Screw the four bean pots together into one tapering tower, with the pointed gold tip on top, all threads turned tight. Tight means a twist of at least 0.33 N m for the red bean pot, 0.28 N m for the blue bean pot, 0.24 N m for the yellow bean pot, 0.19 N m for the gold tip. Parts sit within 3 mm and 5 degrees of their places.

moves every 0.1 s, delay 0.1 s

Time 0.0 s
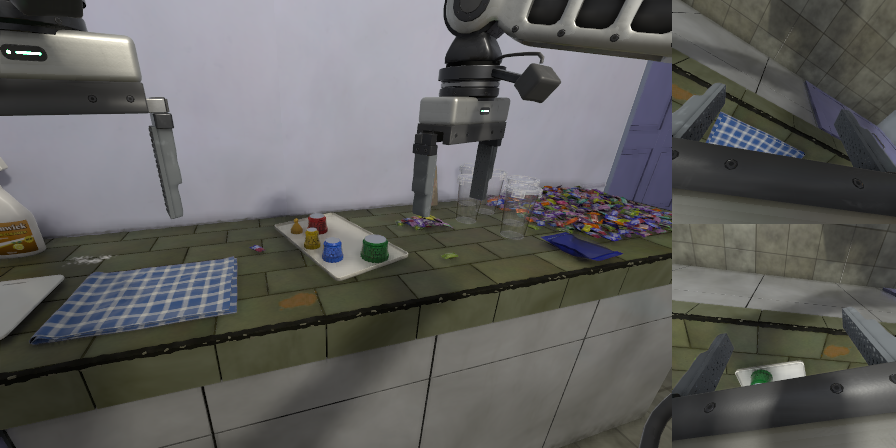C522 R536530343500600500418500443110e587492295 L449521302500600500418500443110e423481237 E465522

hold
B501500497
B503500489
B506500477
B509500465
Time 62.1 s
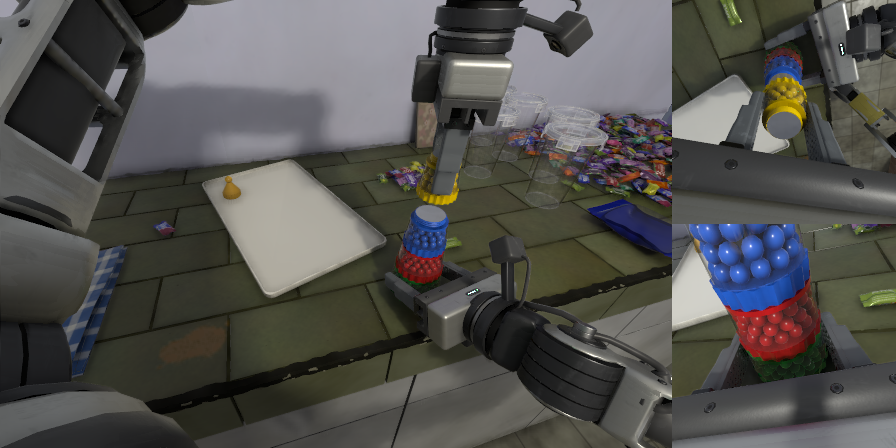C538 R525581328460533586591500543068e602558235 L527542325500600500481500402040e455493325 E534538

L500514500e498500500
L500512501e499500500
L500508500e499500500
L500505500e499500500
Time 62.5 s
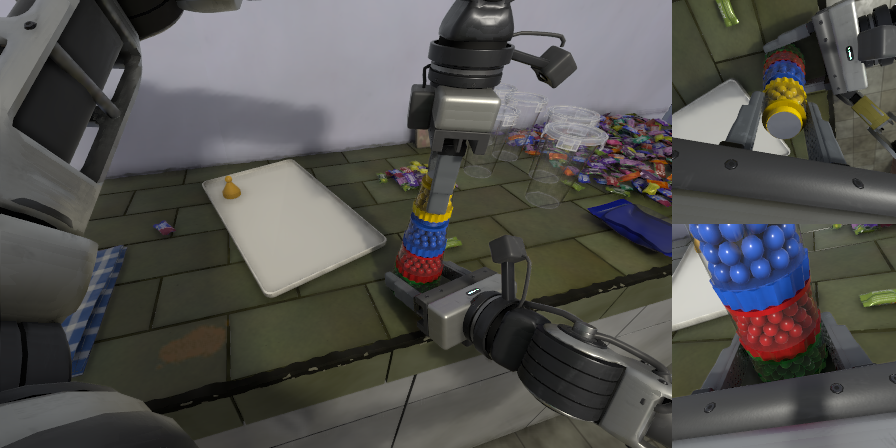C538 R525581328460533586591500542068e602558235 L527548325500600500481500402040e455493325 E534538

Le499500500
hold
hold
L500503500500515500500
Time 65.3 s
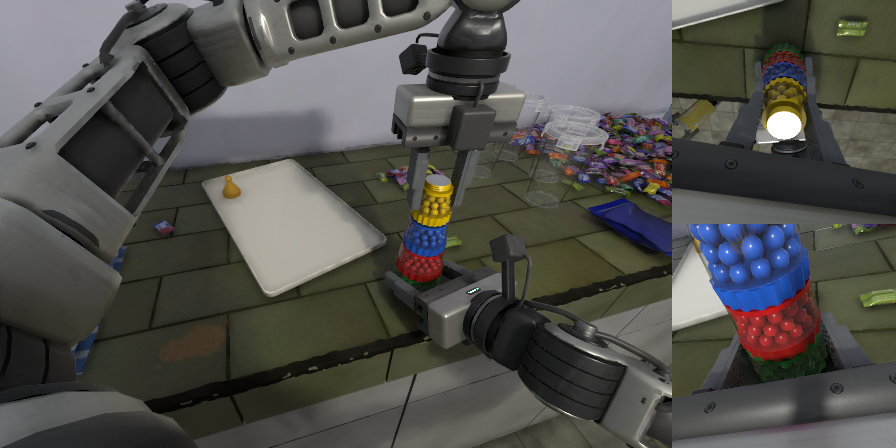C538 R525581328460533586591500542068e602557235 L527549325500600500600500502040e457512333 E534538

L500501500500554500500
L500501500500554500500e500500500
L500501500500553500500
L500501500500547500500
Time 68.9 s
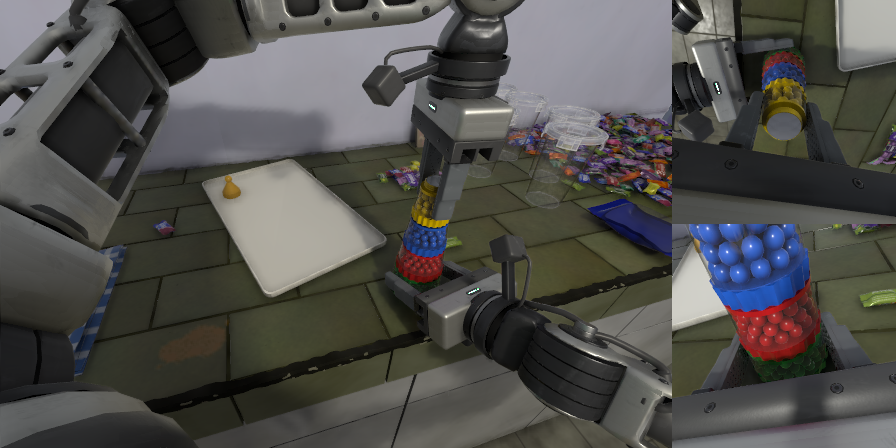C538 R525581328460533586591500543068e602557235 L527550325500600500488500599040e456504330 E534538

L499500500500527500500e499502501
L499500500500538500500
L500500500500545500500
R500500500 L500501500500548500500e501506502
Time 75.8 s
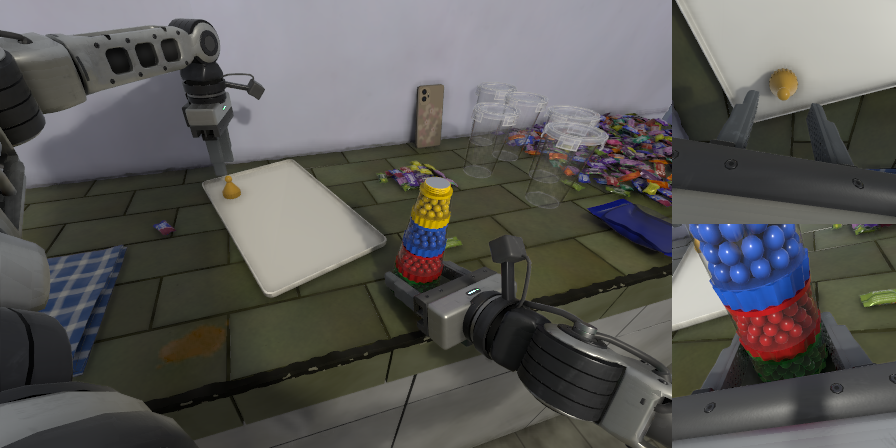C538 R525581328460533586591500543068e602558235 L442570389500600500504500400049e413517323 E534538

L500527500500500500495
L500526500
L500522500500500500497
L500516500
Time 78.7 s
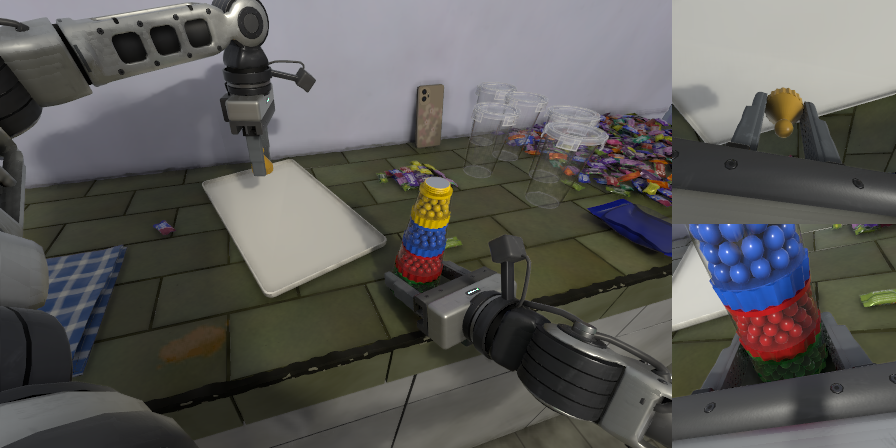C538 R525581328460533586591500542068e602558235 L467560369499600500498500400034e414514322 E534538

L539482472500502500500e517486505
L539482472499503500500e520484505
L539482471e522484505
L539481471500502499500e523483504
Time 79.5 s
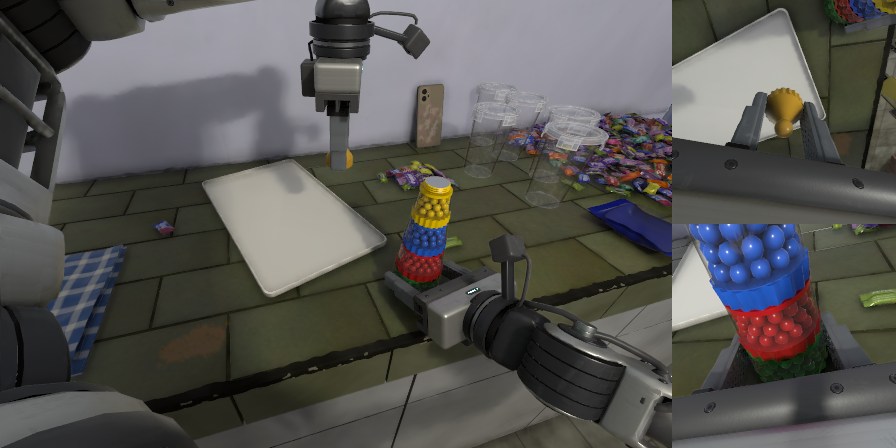C538 R525581329460533586591500542068e602557235 L501544344499600501491500400034e432500326 E534538

L538483472500502499500
L536483473499503500500e532481494
L532485476499503500500e529478490
L526488481500502499500e523481489
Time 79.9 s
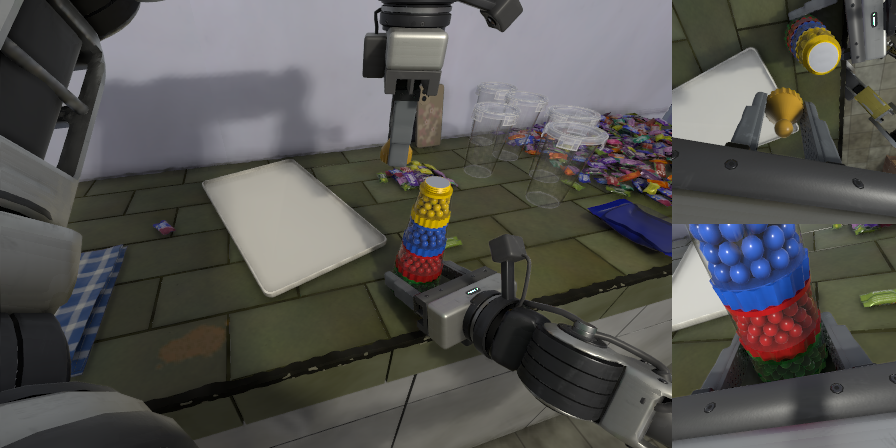C538 R525581328460533586591500542068e602558235 L517536332499600500487500401034e447492324 E534538

L518491486500502499500
L512494490500502500500
L507497495
hold
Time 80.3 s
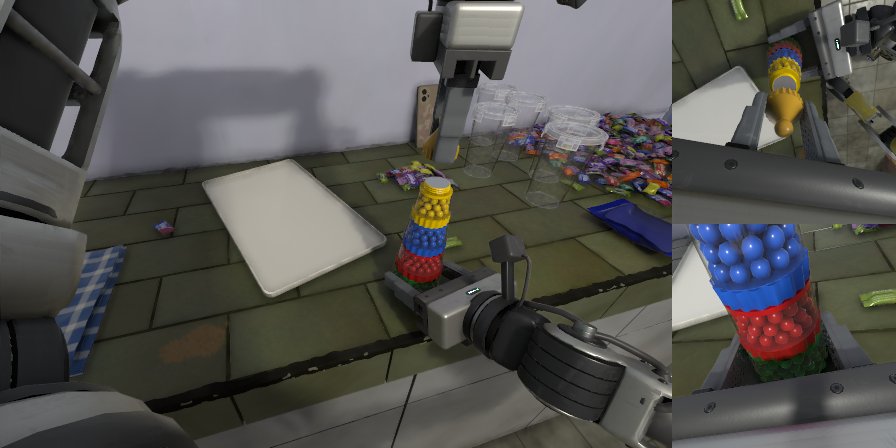C538 R525581328460533586591500542068e602558235 L526532325500600500484500401034e455487321 E534538

hold
hold
hold
L500506501
L500512501
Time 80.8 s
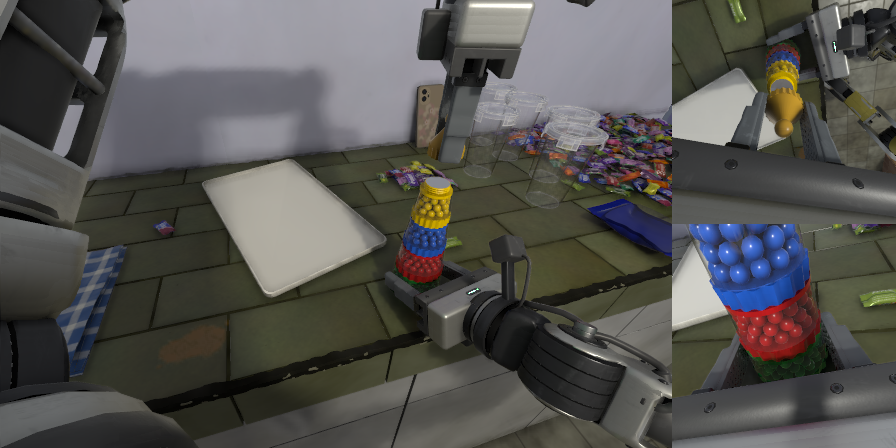C538 R525581328460533586591500542068e602558235 L527532324500600500484500401034e455486321 E534538

L499516501
L499516501500500499500
L500515501
L500512501
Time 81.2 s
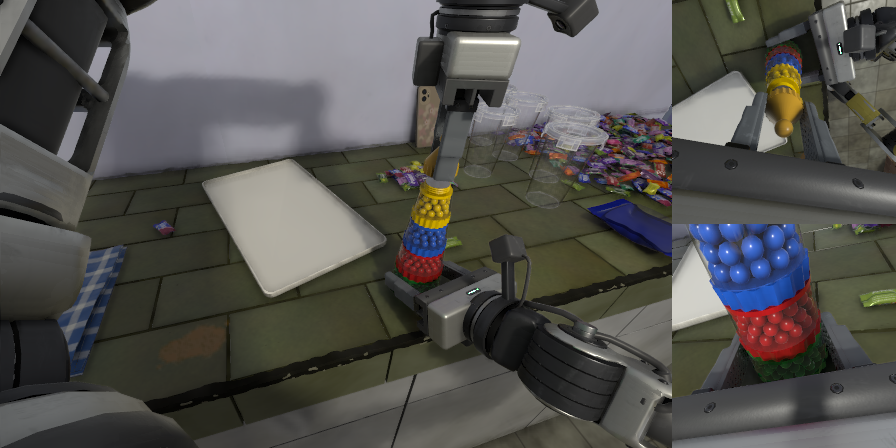C538 R525581328460533586591500543068e602558235 L527538325500600500483500401034e455489323 E534538

L500508500
L500504500
hold
hold
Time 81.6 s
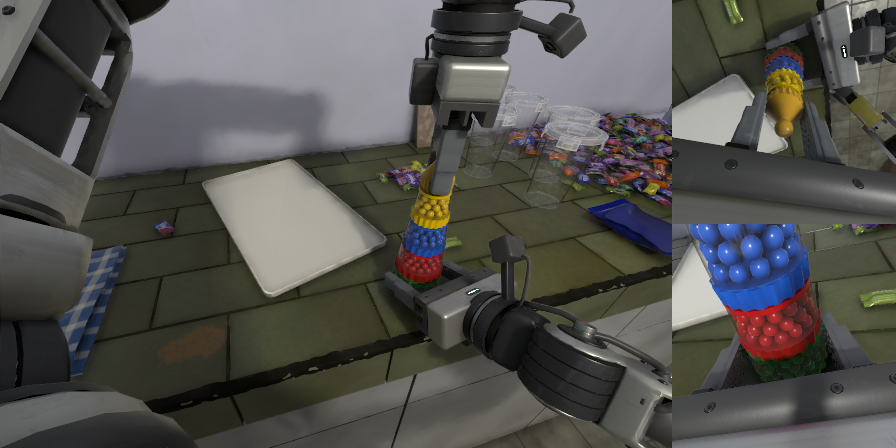C538 R525581329460532586591500542068e602558235 L527541325500600500484501401035e454490324 E534538

L500503500500515500500
L500503500500532500500e501505503
L500503500500544500500
L500503500500550500500
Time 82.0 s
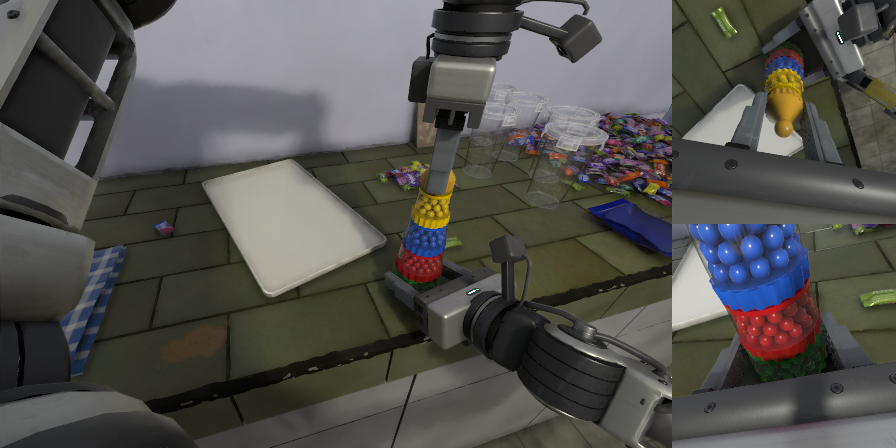C538 R525581328460532586591500542068e602558235 L527541325500600501455501411034e455491324 E534538

L500502500500553500500
L500502500500554500500e501510506
L500502500500555500500
L500502500500555500500
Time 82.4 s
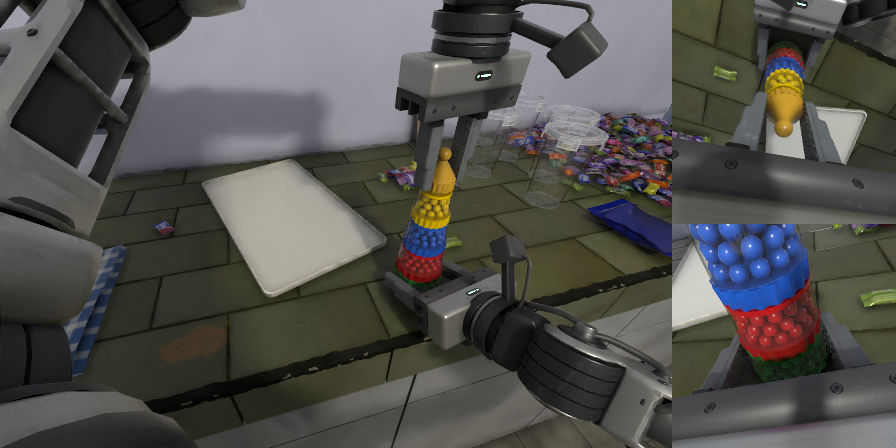C538 R525581328460532586591500542068e602558235 L527542325501600501405501469034e455496327 E534538

L500502500500554501500e502509504
L500502500500554501500
L500502500500555500500
L500502500500555500500e501508504
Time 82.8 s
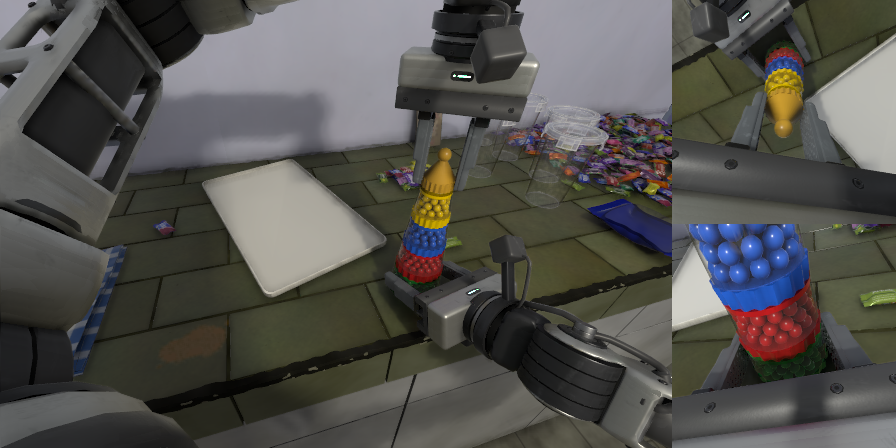C538 R525581328460532586591500542068e602558235 L527542325500600500412500547034e456500329 E534538

L500502500500554501500
L500502500500554501500
L500502500500555500500e501508503
L500502500500555500500
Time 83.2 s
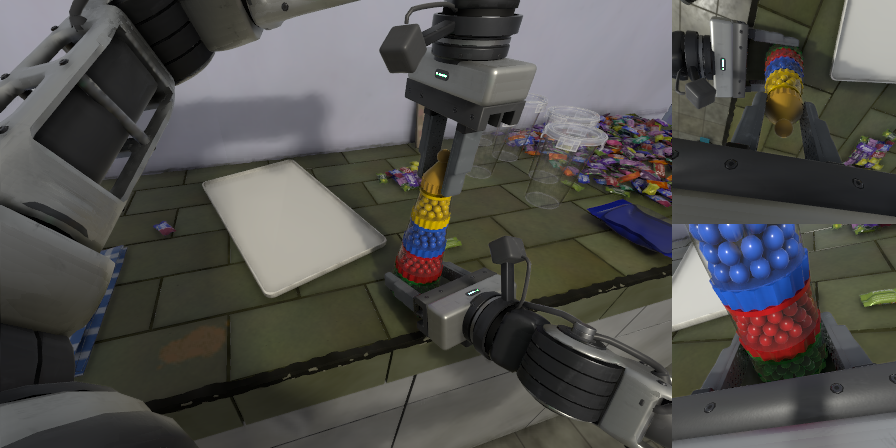C538 R525581328460532586591500542068e602558235 L527542325500600500472500596034e457504330 E534538

L500502500501554500500
L500502500501554500500
L500502500500554500500e500500500
L500502501500555500500e499495498
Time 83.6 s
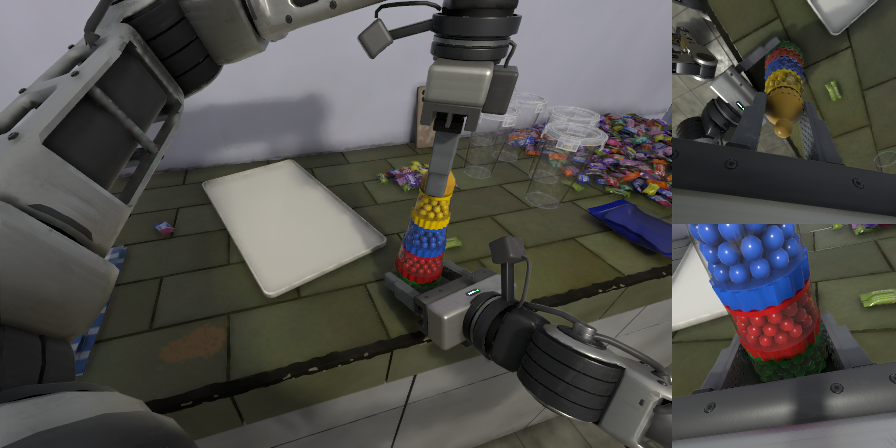C538 R525581328460532586591500542068e602558235 L527542325500600500550500587034e457507331 E534538

L500501500501555500500
L500501500501554500500e501503501
L500501500500554500500e499497499
L500501500500554500500
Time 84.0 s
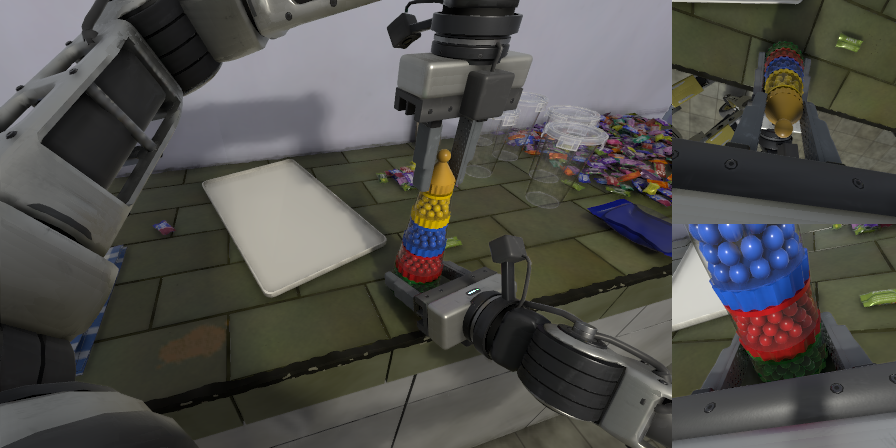C538 R525581328460532586591500542068e602558235 L527542325500600500597500524034e457507331 E534538

L500501500500554500500e500503501
L500501500500554500500e499497499
L500501500500554500500
L500501500500553500500e500503501
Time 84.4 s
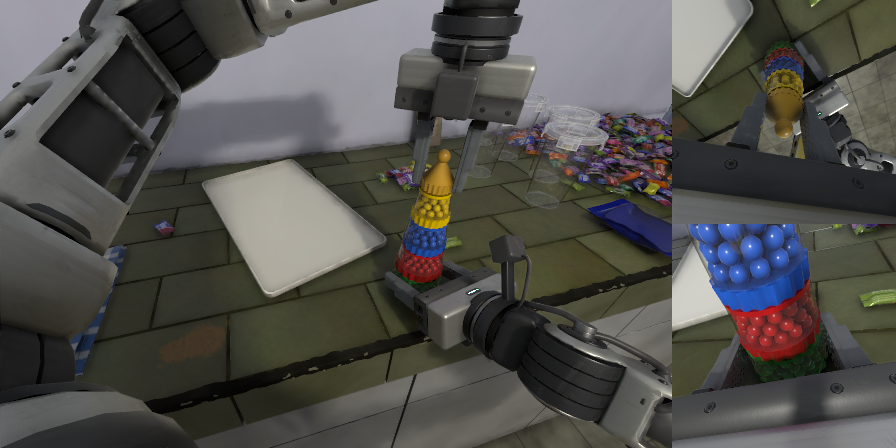C538 R525581328460533586591500542068e602558235 L527542325500600500585500447034e457506331 E534538

L500501500500546500500
L500501500500537500511
L500501500500522500500
L500501500500508500500
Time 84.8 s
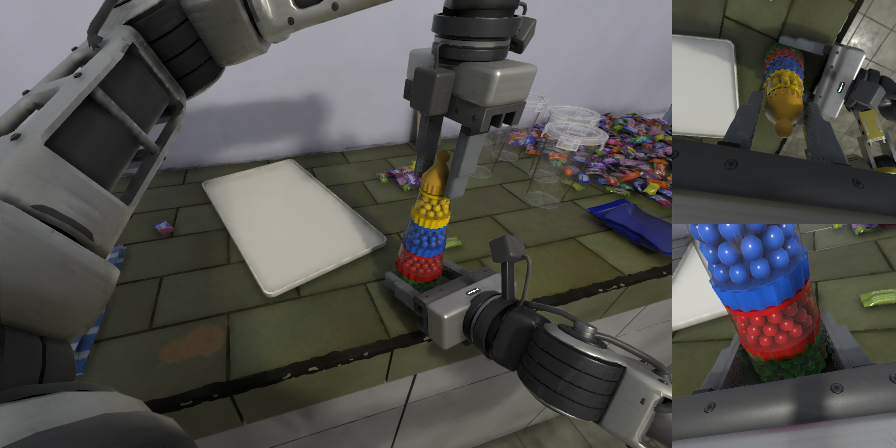C538 R525581328460533586591500542068e602558235 L527543325500600500537500407045e458508332 E534538

hold
L500499500500497500500
L500499500500486499500
L500500500500473499500e498496499
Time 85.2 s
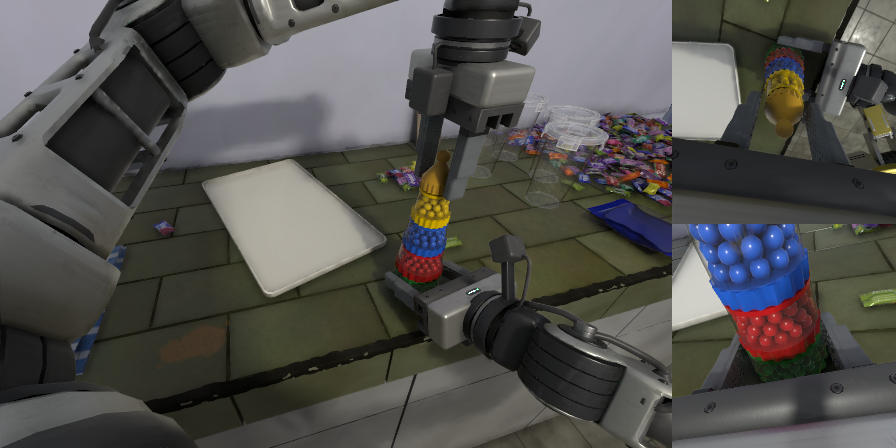C538 R525581328460533586591500543068e602558235 L527542325500600500538500408045e458508332 E534538

L500500500500462500500
L500500500500455500500e498491497
L500500500500452500500
L500500500500452500500
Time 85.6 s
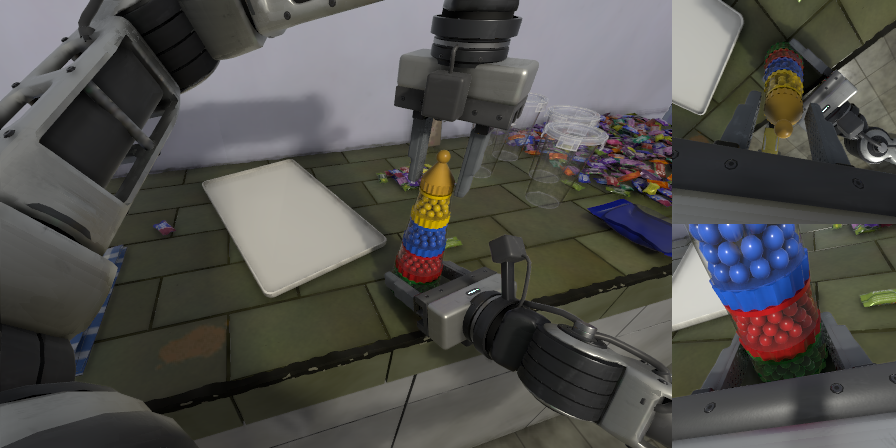C538 R525581328460533586591500543068e602558235 L527543325500600501583500445045e457506331 E534538

L500500500500452500500e498492497
L500500500500451500500
L500500500500451500500
L500500500499452500500e498493497
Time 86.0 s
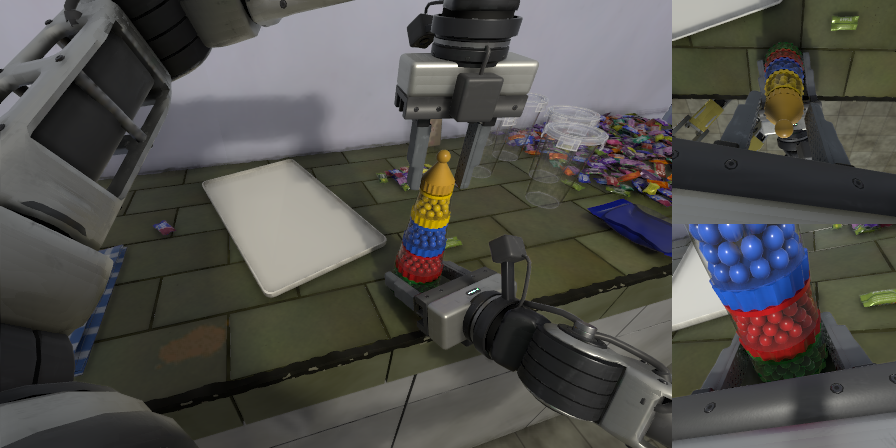C538 R525581328460533586591500542068e602558235 L527542325500600501599500514045e456503330 E534538

L500500500500452500500
L500499500500452500500
L500500500500452499500e498491496
L500500500500451500495
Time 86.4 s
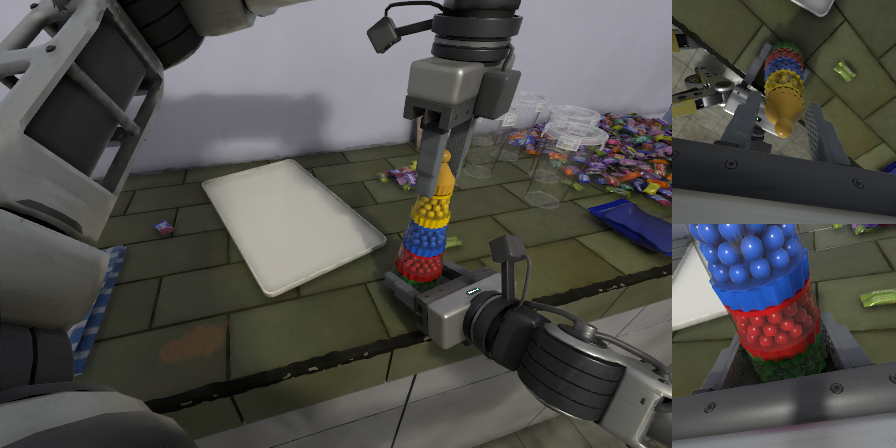C538 R525581328460533586591500543068e602558235 L527542325500600500565500576045e456500329 E534538

L500500500500451500500
L500500500500453500500e499492496
L500500500500458500500
L500500500500466500500
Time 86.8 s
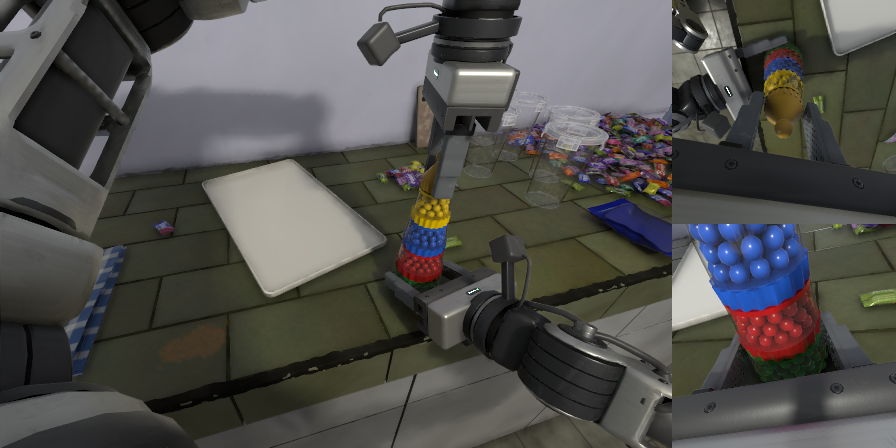C538 R525581328460533586591500543068e602558235 L527542325500600500500500600040e455496327 E534538

L500500500500481500500
hold
L500500500500499500500
L500500500500500500495
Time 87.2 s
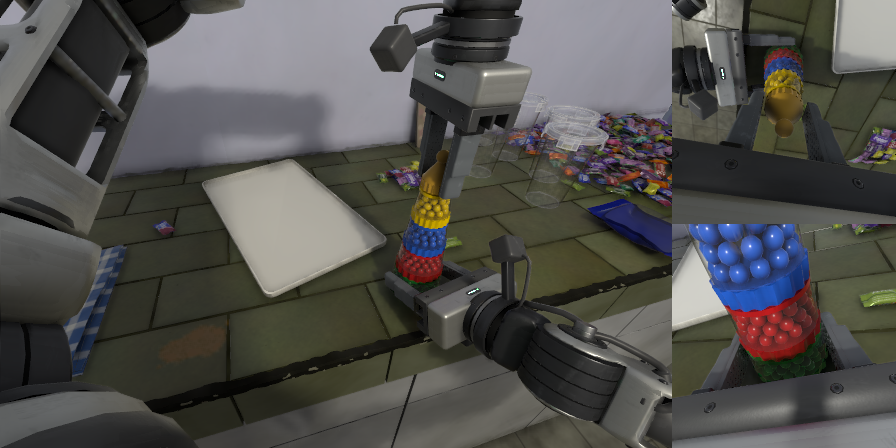C538 R525581328460533586591500543068e602558235 L527542325500600500476500597040e455495326 E534538

hold
hold
L500500500500500500495
hold
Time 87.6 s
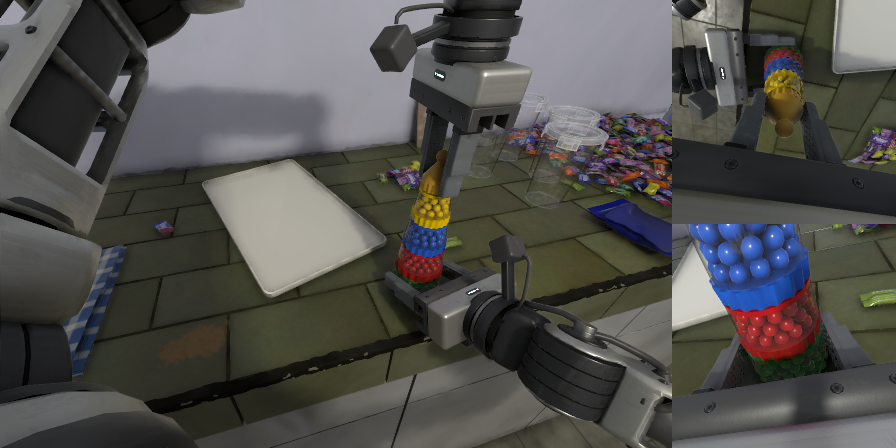C538 R525581328460533586591500542068e602558235 L527542325500600500476500597036e455495326 E534538

hold
L500500500500502500500
L500500500500514500500
L500500500500528500500e499503502
L500500500500540500500
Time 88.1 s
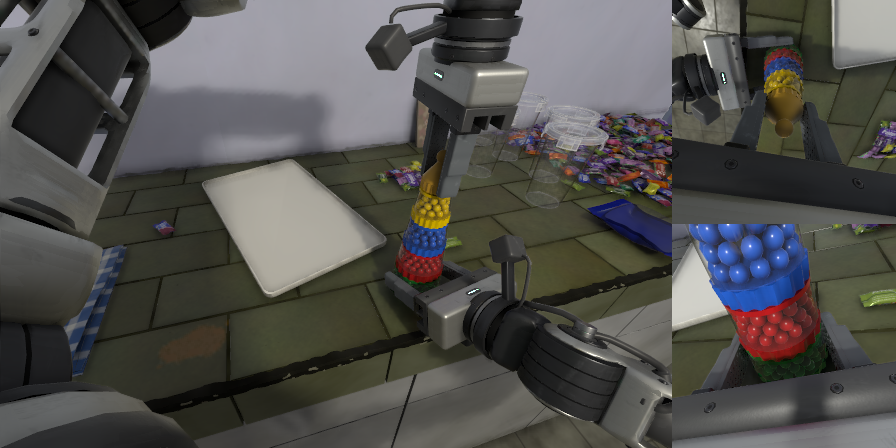C538 R525581328460533586591500542068e602558235 L527542325500600500490500599035e455495326 E534538

L500500500500547500500
L500501500500550500500e501508504
L500501500500550500500
L500500500500550500500
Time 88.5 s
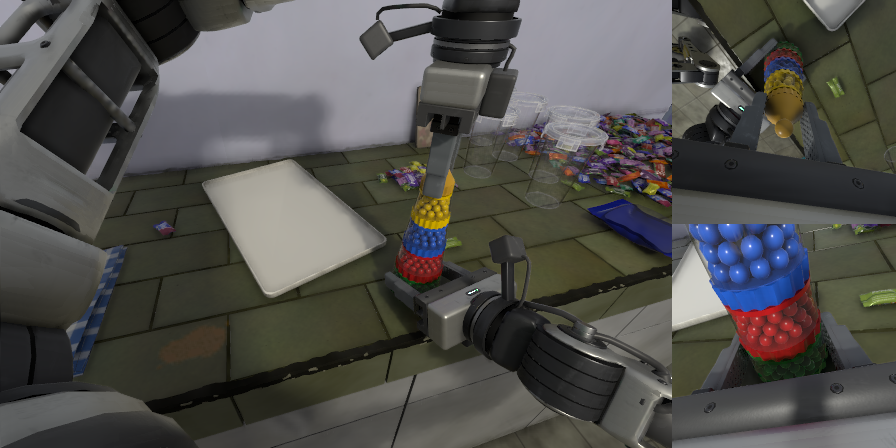C538 R525581328460533586591500542068e602558235 L527543325500600500556499583035e455499328 E534538

L500500500500550500500e501507503
L500500500500550500500
L500500500500550500500
L500500500500550500500e502506502
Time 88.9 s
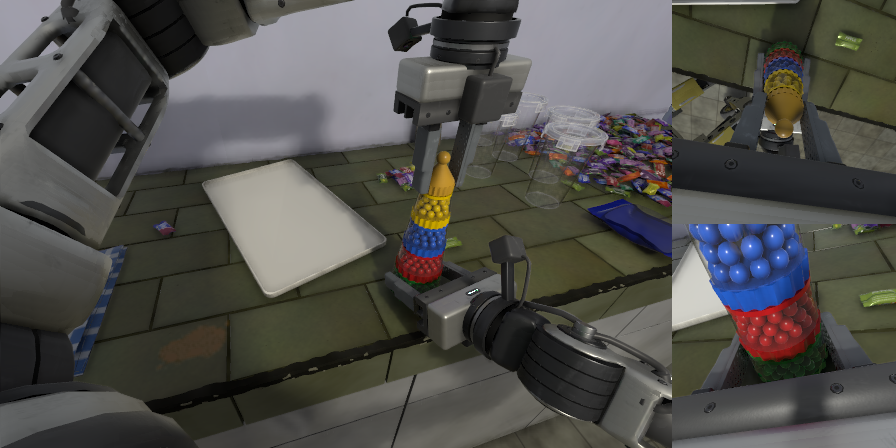C538 R525581328460533586591500542068e602558235 L527543325500600500597499523035e456502330 E534538

L500500500500550500500
L500500500500551500500
L500500500500550500500e502506502
L500500500501543500500
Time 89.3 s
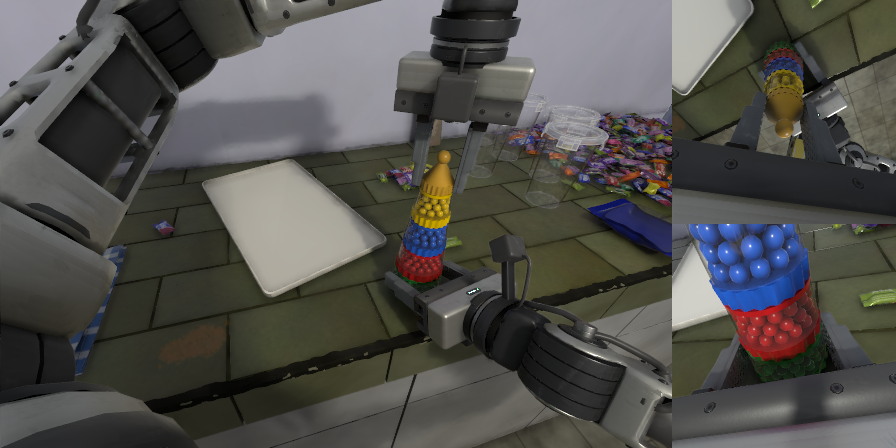C538 R525581328460533586591500542068e602558235 L527543325500600500586499450035e457505331 E534538

L500500500501536500500
L499500500500528501500
L499500500500521501500
L500500500500512500500
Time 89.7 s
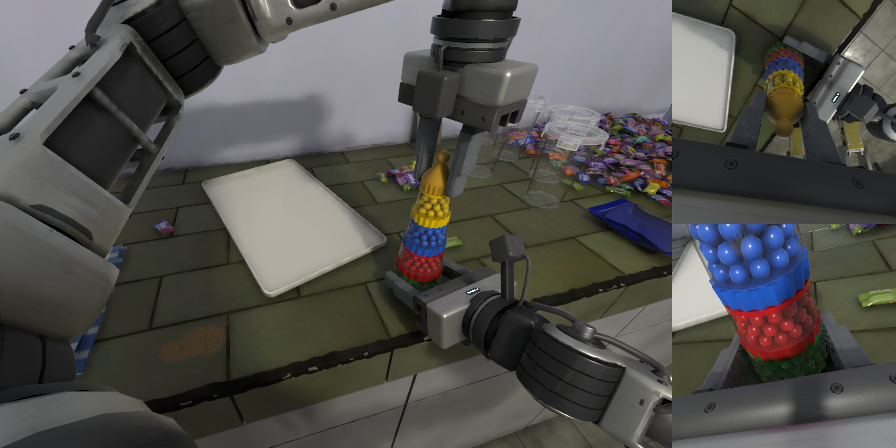C538 R525581329461533586591499541068e602558235 L527543325500600500554500416036e457507332 E534538

L500500500500505500500
hold
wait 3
L500500499
hold
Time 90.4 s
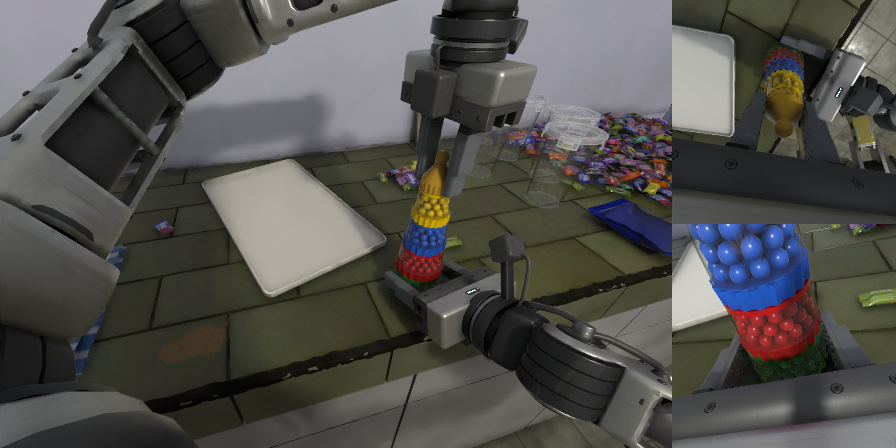C538 R525581329461533586591500542068e602558235 L527543325500600500548500413035e458508332 E534538

hold
hold
L500500499500509500500
L500500499500516500500
L500500500500512500500
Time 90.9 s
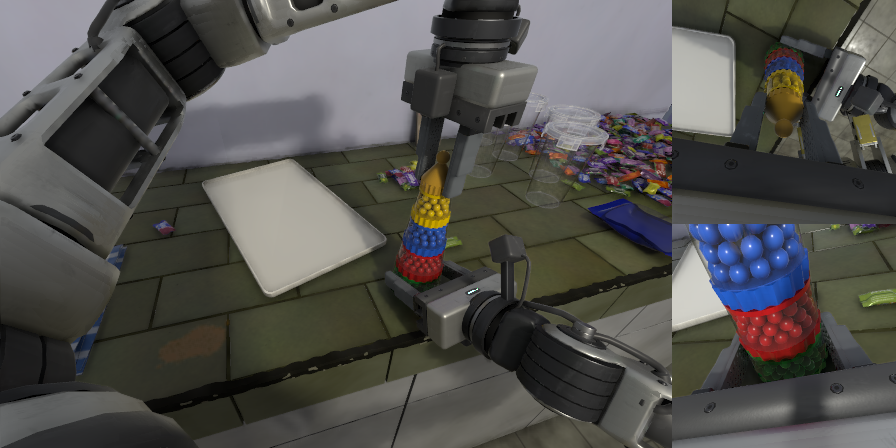C538 R525581328461532586591500542068e602558235 L527543325500600500545500410035e458508332 E534538

hold
L500500500500501500505
hold
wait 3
L500500500500509500500e499499500
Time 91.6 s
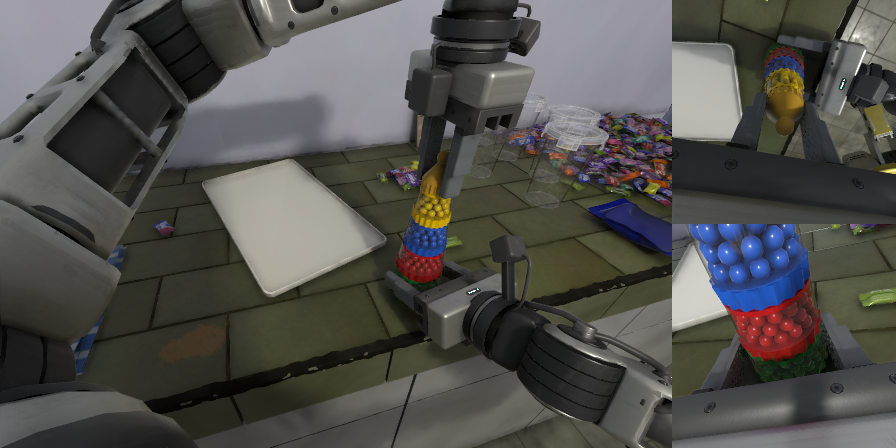C538 R525581328461532586591500542068e602558235 L527543325500600500536500407035e458509332 E534538

L500500500500515500500
L500500500500513500500
hold
hold
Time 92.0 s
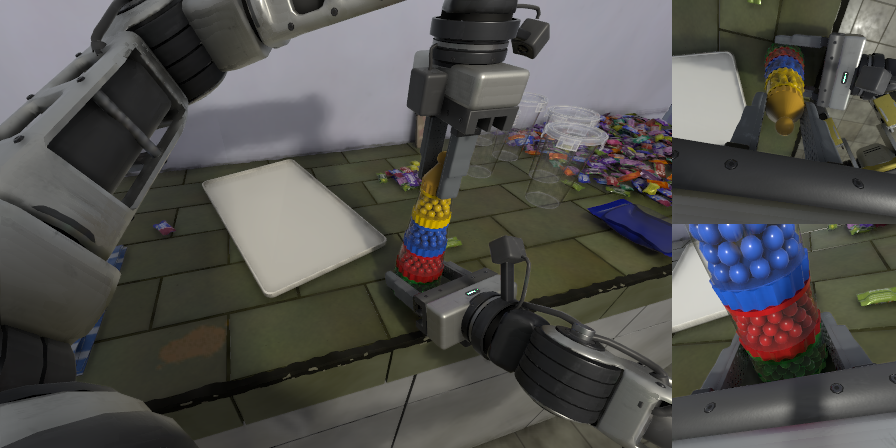C538 R526581329462532587591500540068e602559235 L527543325500600500523500403035e458509332 E534538

R499500499500497500536 L500500499500502500535
R499500500
R500500500 L500500500
hold
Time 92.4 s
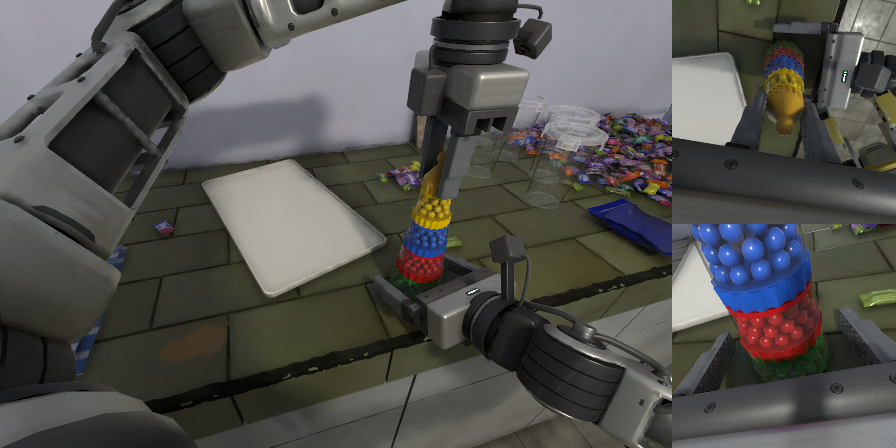C538 R525581329460532586591500542104e602558235 L527543325500600500522500402035e458509332 E534538

hold
hold
hold
hold
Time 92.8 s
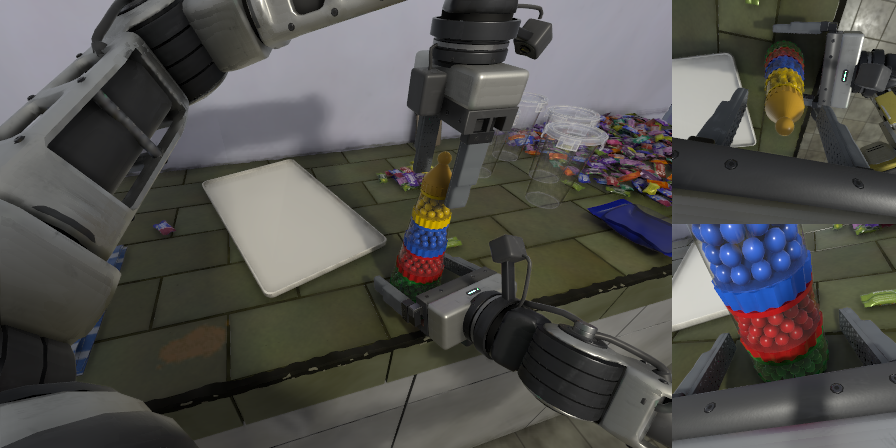C538 R525581328460532585590500543104e602557235 L527543325500600500521500402070e458509332 E534538

R501500499 L500499500
R504499492 L500491500
R508497484 L500481500
R512496475 L500471499e503481493
R515494469 L499464501e501473489
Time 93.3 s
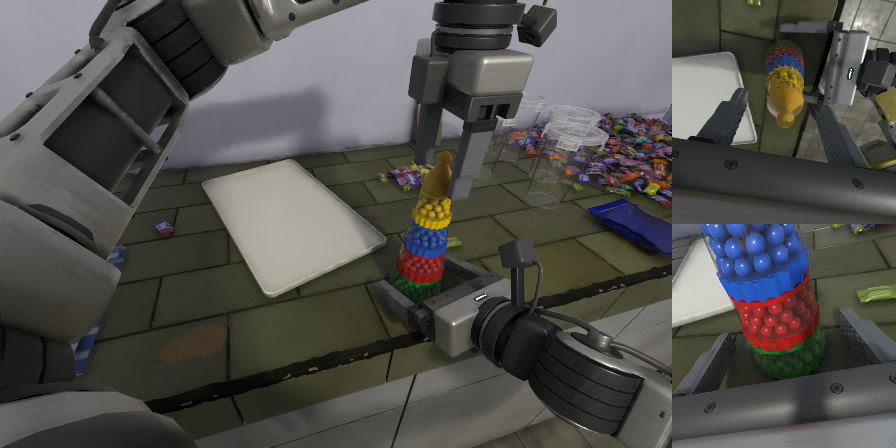C538 R527580325460532586590500543104e604557231 L527539325500600500521500402070e459507331 E534538

R517489465 L493460506e498476490
R517483464 L485462512e492479491
R514479470 L480473517e485483492
R510478478 L478485519e483491496
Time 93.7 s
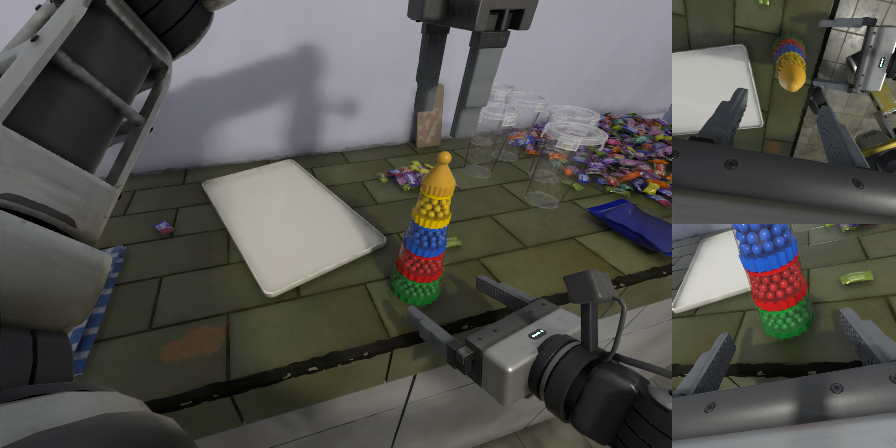C538 R534575310460532586590500543104e612553217 L523523328500600500521500402070e457497327 E534538

R507482486 L481493517
R504487491 L487496512
R502494495 L494498506
hold
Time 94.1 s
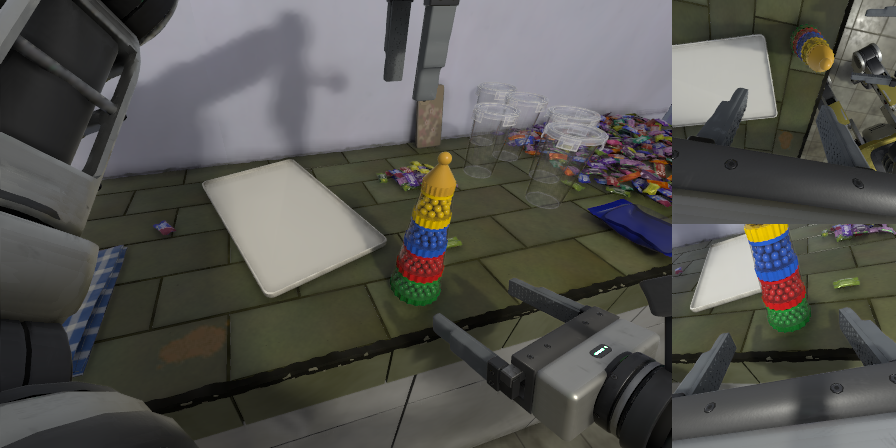C538 R537568303460533585590500543104e615546210 L516518334500600500521500402070e451495326 E534538

hold
hold
R500500500
hold
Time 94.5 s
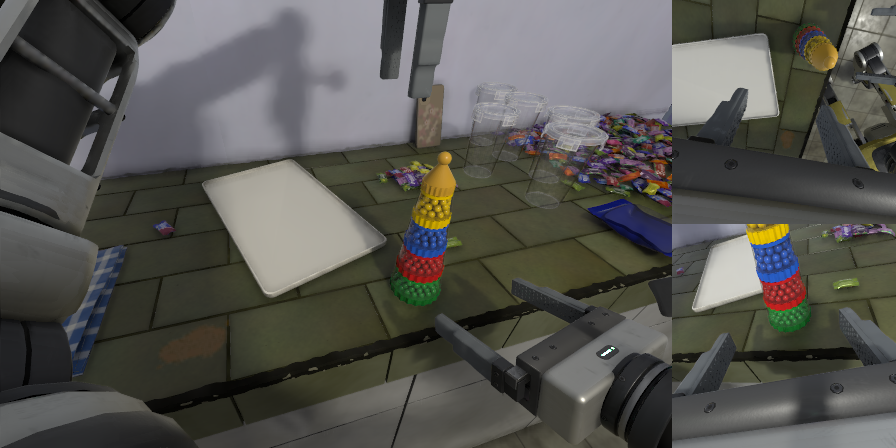C538 R537567302460533585590500543104e615546210 L515518335500600500521500402070e451495326 E534538

hold
hold
hold
hold
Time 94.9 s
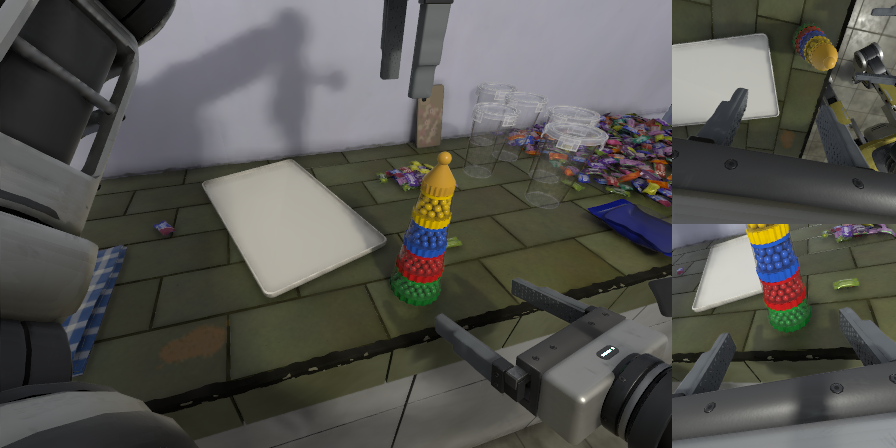C538 R537567302460533585590500543104e615546210 L515518335500600500521500402070e451495326 E534538

done
